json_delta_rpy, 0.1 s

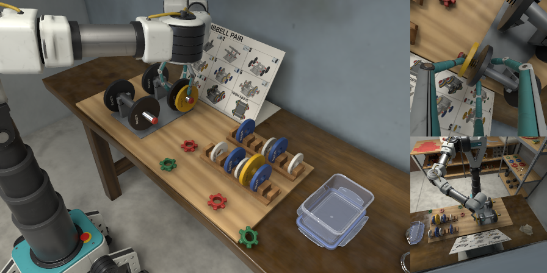R 596 -80 126, -1 0 -100, 1 100 0, 72, tips 0 -45 200, 36 21 200, -36 21 199. Base. Camera -70 -881 797, 53 53 -66, 71 -71 0

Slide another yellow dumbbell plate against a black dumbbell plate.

{"arm": {"position": {"x": -0.2, "y": 6.0, "z": 0.2}, "grip": 0.40, "thumb": {"thumb_x": 0.0, "thumb_y": 1.1, "thumb_z": -0.4}}}
